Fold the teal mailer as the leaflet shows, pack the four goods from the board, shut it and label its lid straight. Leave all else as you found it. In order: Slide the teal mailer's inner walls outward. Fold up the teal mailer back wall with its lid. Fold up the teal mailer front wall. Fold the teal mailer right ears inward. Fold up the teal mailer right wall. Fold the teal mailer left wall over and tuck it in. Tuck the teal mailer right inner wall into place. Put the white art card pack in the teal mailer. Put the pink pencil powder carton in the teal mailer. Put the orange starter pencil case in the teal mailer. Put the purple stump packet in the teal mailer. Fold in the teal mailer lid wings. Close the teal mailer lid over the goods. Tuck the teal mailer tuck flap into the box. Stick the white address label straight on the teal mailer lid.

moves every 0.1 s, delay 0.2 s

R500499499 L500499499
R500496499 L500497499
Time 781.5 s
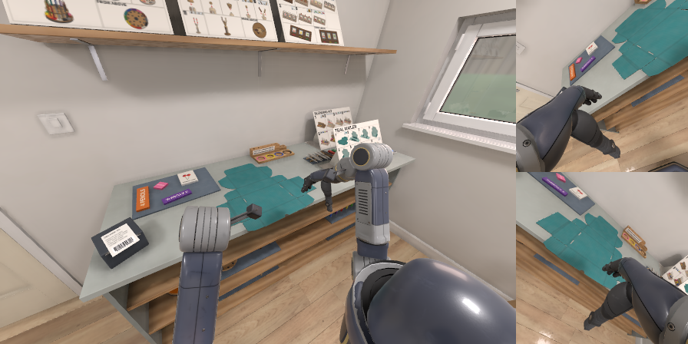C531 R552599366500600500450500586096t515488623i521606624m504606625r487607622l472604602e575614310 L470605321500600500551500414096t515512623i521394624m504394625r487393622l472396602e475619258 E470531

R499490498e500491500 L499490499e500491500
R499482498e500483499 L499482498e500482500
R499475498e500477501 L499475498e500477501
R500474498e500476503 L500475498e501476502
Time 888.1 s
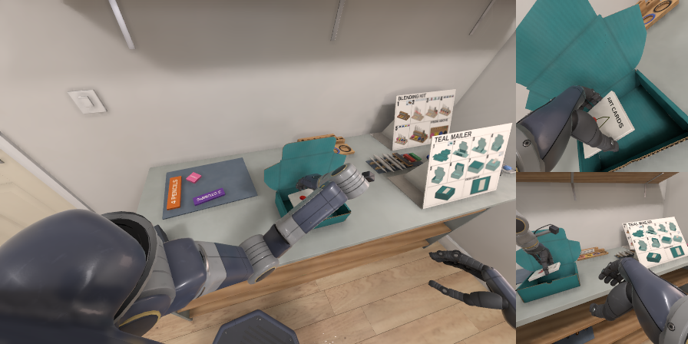C544 R613619284441560554542465584052t515513625i521580626m504580626r487581622l473583609e568635223 L552628349500600500525500403086t515503625i521403626m504402626r487405622l472405607e500618291 E526544

L498518501500501500500
L497536503500502500500
L497543502500502500500
L498539501
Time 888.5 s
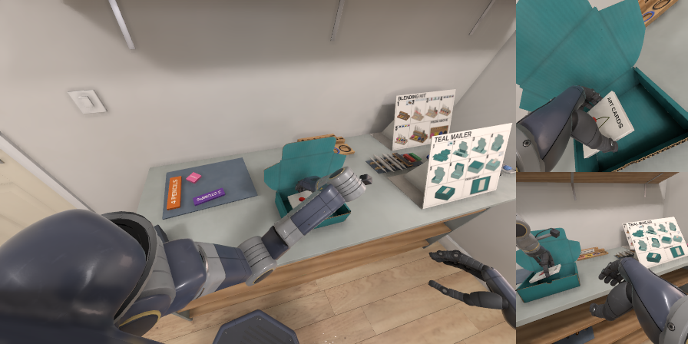C544 R613619284441560554542465584052t515513625i521580626m504580626r487581622l473583609e568635223 L552633349500600500524500403086t514503625i521403626m504402626r488405622l472405607e499619290 E526544

L499529499t501486502i499511501
L499517499t501490502i499508501m500502500l500501501
L499509499t500496501i500503501m500501500l500500501
Lt499500500i500499500m500499500r500501500l500499500
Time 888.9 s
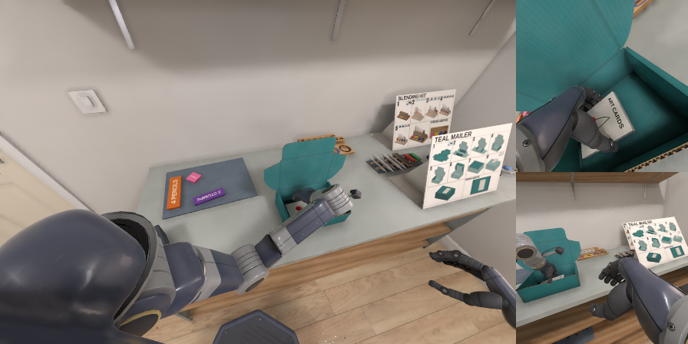C544 R613619284441560554542465584052t515513625i521580626m504580626r487581622l473583609e568635223 L552649350500600500522500403086t514504625i521404626m504403625r488403622l472405607e493624286 E526544

Lt500501500i500497500m500497500r500499500l500498499
Lt500502500i500497500m500496500r500498500l500496498
Lt500503499i500496499m500495500r500497500l500495498
Lt500505499i500494499m500492500r500493500l500492496
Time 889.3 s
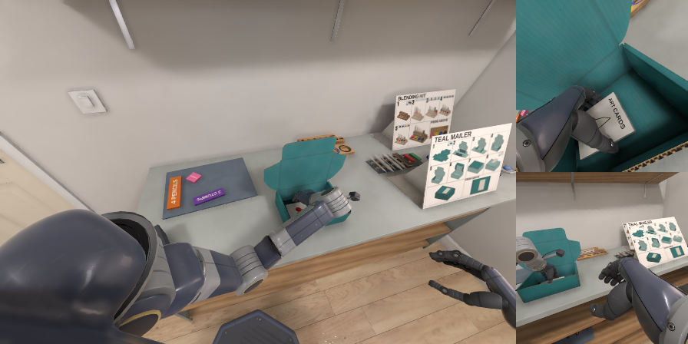C544 R613619284441560554542465584052t515513625i521580626m504580626r487581622l473583609e568635223 L552650350500600500522500403090t514507624i521401626m504401625r488402622l472405607e493624286 E526544

Lt501504499m500492500r500493500l500492496
Lt501503499r500495500l500494497
Lm500498500
Lm500501500r500499500l499499500
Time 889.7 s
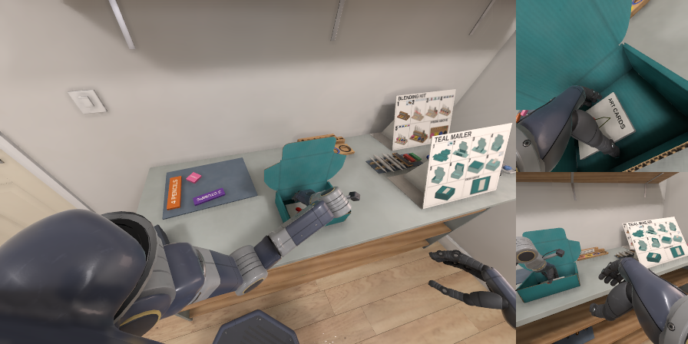C544 R613619284441560554542466584052t515513625i521580626m504580626r487581622l473583609e568635223 L552650350500600500522500403096t515511623i521395624m504392626r487395622l473396603e493624286 E526544

Lm500502500
hold
hold
L499496500
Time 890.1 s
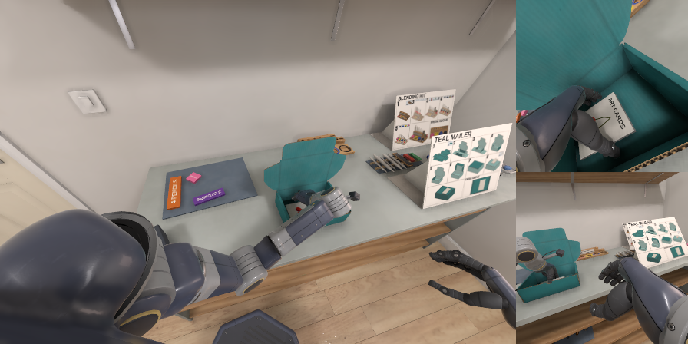C544 R613619284441560554542465584052t515513625i521580626m504580626r487581622l473583609e568635223 L552650350500600500522500403096t515512623i521394624m504393625r487393622l472396603e493624286 E526544

L499478499
L499459497
L498451496
L493453495
L478464490
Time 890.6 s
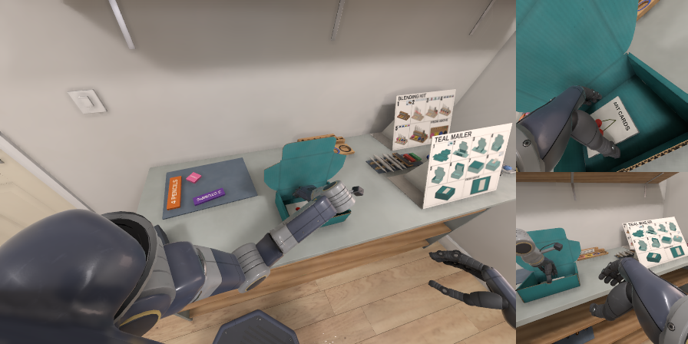C544 R613619284441560554542465584052t515513625i521580626m504580626r487581622l473583609e568635223 L552638349500600500523500403096t515512623i521394624m504393626r487393622l472396603e496621289 E526544

L463478485500501500500
L455491482500502500500
L453498481500503501500
L452500481499505501500
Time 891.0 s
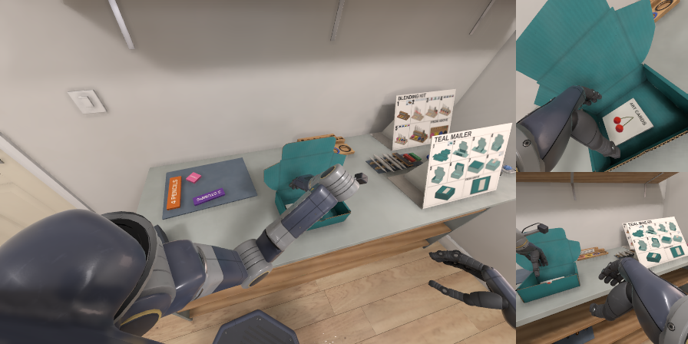C544 R613619284441560554542466584052t515513625i521580626m504580626r487581622l473583609e567635223 L543625345501600500522500402096t515512623i521394624m504393626r487393622l472396603e494622289 E526544

L452501482499507500500m500501500l500499500
L452501484500507500500
L451501488500507501500t500498501i500502501m500503500r500502500l500501501
L452501500500507501500m500502500
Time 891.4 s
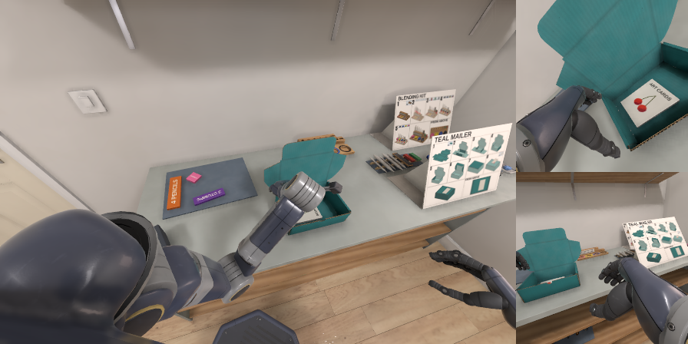C544 R613619284441560554542466584052t515513625i521580626m504580626r487581622l473583609e568635223 L521625336501600500513500401096t515512623i521394624m504394625r487393622l472396602e478632280 E526544

L454502513500507500500t500497501i500503501m500503500r500503500l500502501
L457503522500507500500
L459503527500507500500t500497501i500503501m500503500r500503500l500501500
L459502529500507500500t500494502m500501500
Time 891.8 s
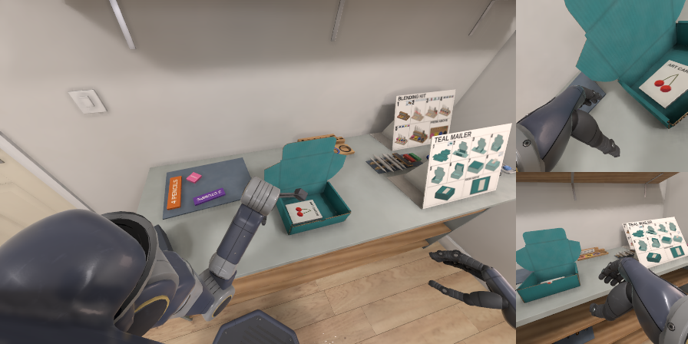C544 R613619284441560554542465584052t515513625i521580626m504580626r487581622l473583609e568635224 L503625337501600500504500400096t515510624i521397625m504396625r488396622l472398604e470635276 E526544

L459502530500507500500t500497500i500503500m500503500r500502500l499500500
L459502530500507500500t500497501i500501500m500501500r500502500
L459503529501507500500t500493501i500502500m500502500r500503500l499499500
L460503528501507500500t499500500i500499500m500501500
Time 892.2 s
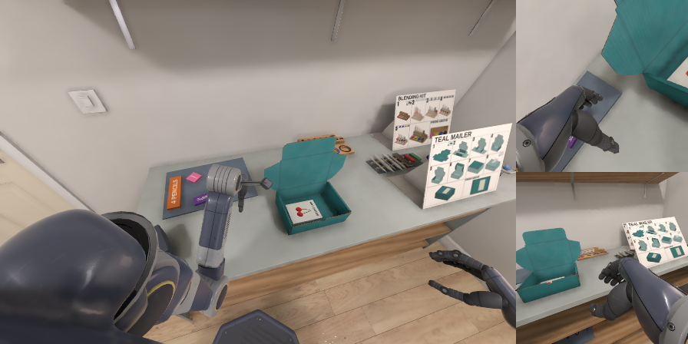C544 R613619284441560554542465584052t515513625i521580626m504580626r487581622l473583609e568635223 L485627350501600499493499400090t515505625i521400626m504399625r488399622l473403606e468635278 E526544

L460502529501507501500t500496500i500502500m500502500r500503500l500501500
L460502529501507501500t500503499m500503500l500501500
L460502529501507500500t500501500i500501500m500501500r500503500l500502501
L459502529500507500500t500495501i500503501m500503500
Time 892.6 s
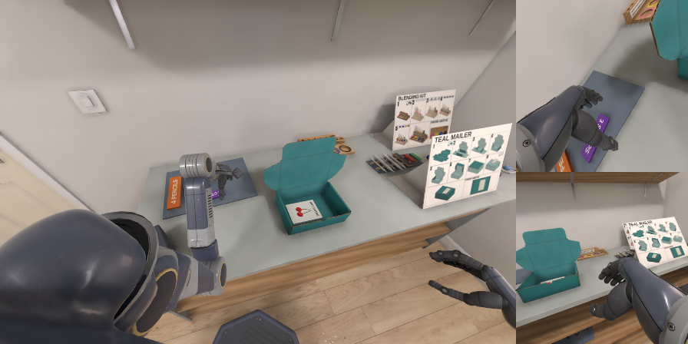C544 R613619284441560554542465584052t515513625i521580626m504580626r487581622l473583609e568635223 L465628365500600500480500402084t515501625i521402626m504401625r488402622l472403606e466631289 E526544

L459503528500507500500t500498499i500503499m500504500r500503500l500502501
L460503528501507500500t500500499i500502499m500504500
L460504528501507500500t500501499i500501499
L461508528501507500500t500499500m500502500
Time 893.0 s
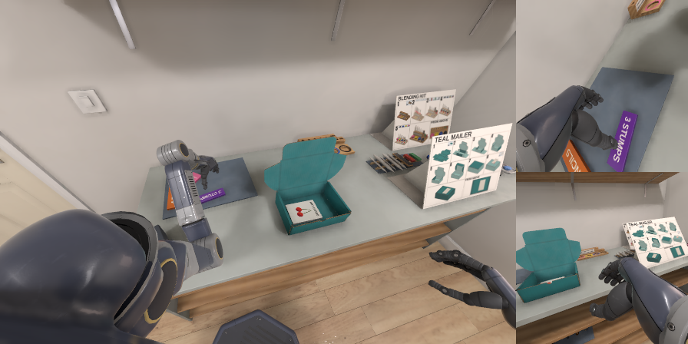C544 R613619284441560554542465584052t515513625i521580626m504580626r487581622l473583609e568635223 L450629376500600499471499404079t515499626i521405626m504404625r488405622l472405607e462627299 E526544

L462512528501507500500t500491501i500504501m500503500
L463515527501507501500t500498500i500502500m500501500
L466516524501507501500t500502499i500500499m500499500
L479511514i500498499
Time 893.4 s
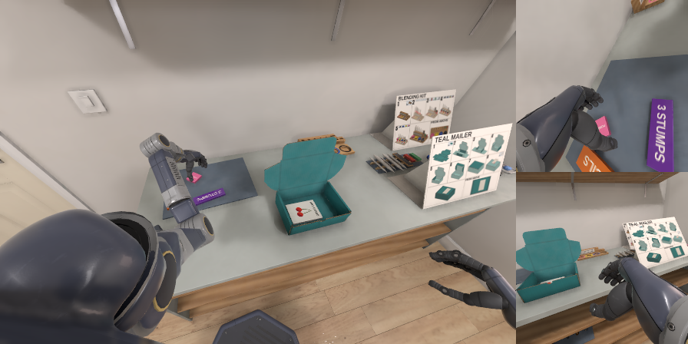C544 R613619284441560554542465584052t515513625i521580626m504580626r487581622l473583609e568635223 L431634390501600499459500409073t515496625i521408626m504408625r488406622l472405607e451617312 E526544

L493503504
Lt500501500
hold
hold
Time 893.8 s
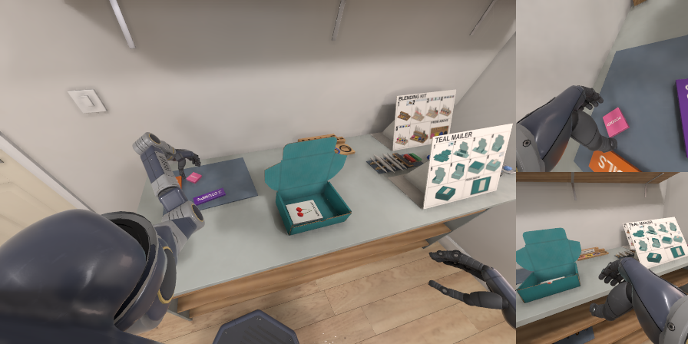C544 R613619284441560554542465584052t515513625i521580626m504580626r487581622l473583609e568635223 L423638396500600500454500411078t515500624i521407625m504407625r488406622l472405607e447614315 E526544

hold
L501500499
hold
L501499499
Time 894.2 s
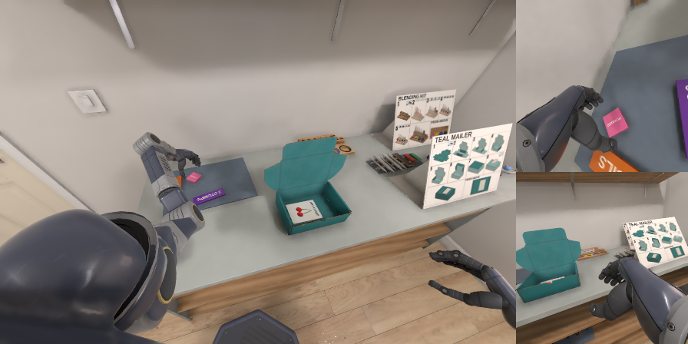C544 R613619284441560554542466584052t515513625i521580626m504580626r487581622l473583609e568635223 L423638396500600500455500411078t515500624i521407625m504407625r488406622l472405607e448614315 E526544

hold
hold
hold
L501513498
L502527498
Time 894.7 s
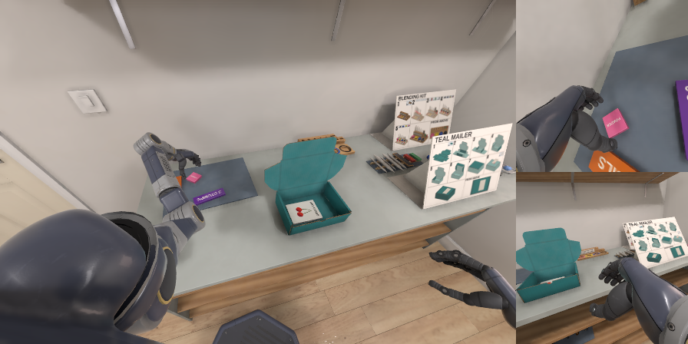C544 R613619284441560554542465584052t515513625i521580626m504580626r487581622l473583609e568635223 L424638396500600500455500411078t515500624i521407625m504407625r488406622l472405607e448614315 E526544

L502527498
L501517499t500495500i500506500m500504500r500504500l500509502
L500508499t500488500i500514500m500512500r500511500l500518502
L500503499t500488500i500514500m500512500r500511500l500516501
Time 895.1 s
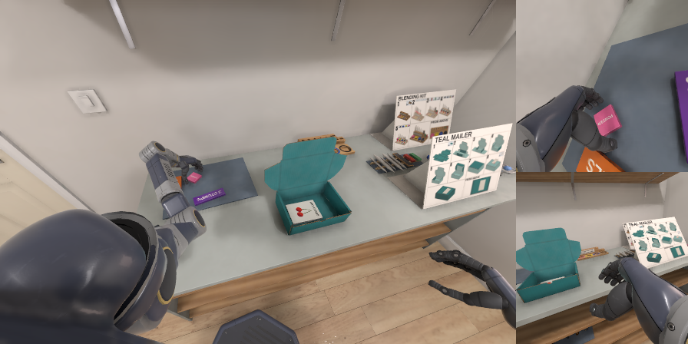C544 R613619284441560554542466584052t515513625i521580626m504580626r487581622l473583609e568635223 L424647395500600500455500411078t515500624i521407625m504407625r488406622l472406607e449617312 E526544

Lt500488500i500513500m500512500r500511500l500505500
Lt500489500i500505500m500511500r500511500l500503500
Lt500497500i500499500m500505500r500505500
Lt500501500i500501500m499500500r500505500l500504500
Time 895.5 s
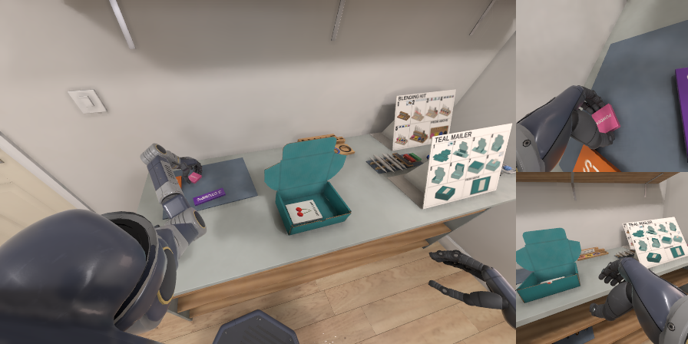C544 R613619284441560554542465584052t515513625i521580626m504580626r487581622l473583609e568635223 L424649396500600500455500411050t515487624i521422625m504420625r488420622l472422609e449617312 E526544

L500499499t500494499i500504500m500501499r500501499l500502500
L500490499t500486498i500508499m500503499r500502499
L500478499500499500500t501481497i500508499m500504499
L501463498t500483498i500508499e502490511
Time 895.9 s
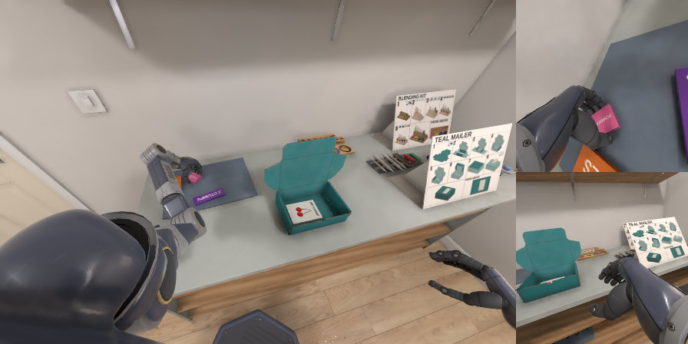C544 R613619284441560554542466584052t515513625i521580626m504580626r487581622l473583609e568635223 L424648395500600500455500411049t515487624i521423625m504423625r488424622l473425609e449617312 E526544

L505455495500499500500t500482497i500511498m500506499l500502500
L517463485500497500500
L528476475500495500500
L535488469499494500500i499510499
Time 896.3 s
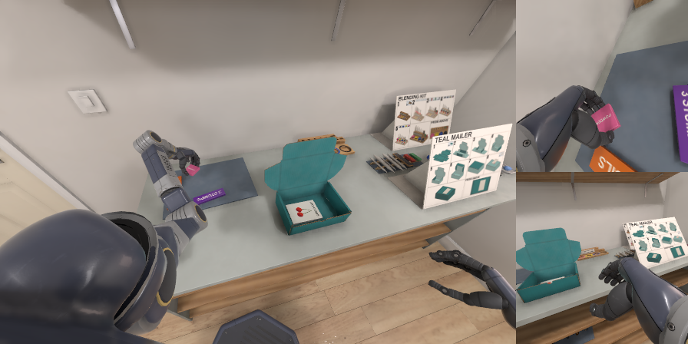C544 R613619284441560554542465584052t515513625i521580626m504580626r487581622l473583609e568635223 L426633394500600500456500410047t515485624i521423625m504423625r487423621l473427609e449614315 E526544

L538494467499494500500
L539497466499494499500
L538498466500494499500
L538499466500494500500
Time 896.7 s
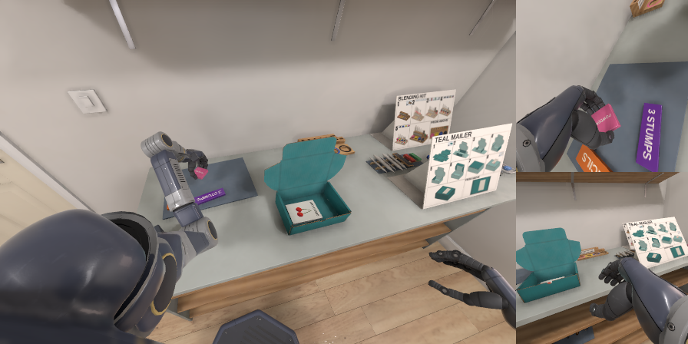C544 R613619284441560554542466584052t515513625i521580626m504580626r487581622l473583609e568635223 L441628381500600500465500406047t515485624i521423625m504423625r487423621l473427609e458622307 E526544

L538499466499494500500
L538498467499494500500
L538498467499494499500
L538498467499494499500
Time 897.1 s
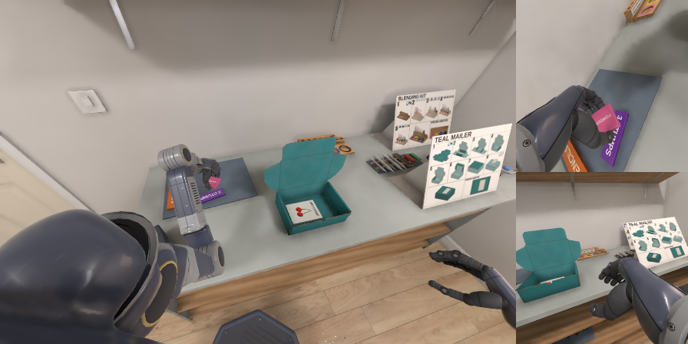C544 R613619284441560554542466584052t515513625i521580626m504580626r487581622l473583609e568635223 L460627365500600501475500403047t515485624i520423625m504423625r487423621l473427609e465631290 E526544

L537498467500494500500
L537498467500494500500
L537498467499494500500
L537497467499495500500
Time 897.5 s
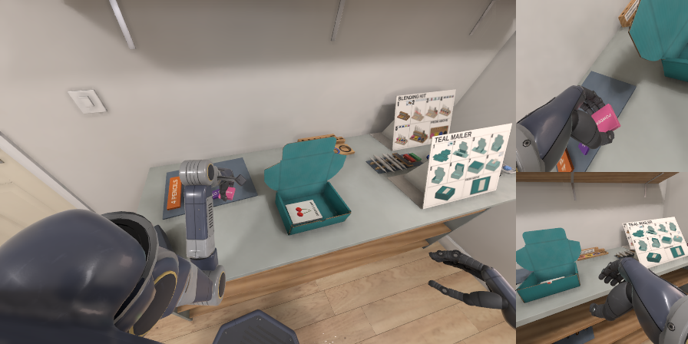C544 R613619284441560554542466584052t515513625i521580626m504580626r487581622l473583609e568635223 L475626352500600501483501401047t515485624i520423625m504423625r487423621l473427609e466634280 E526544

L538497468500495500500
L539498469499494499500
L540499472499494499500
L543499482500494500500t499482497i500511498m501506499
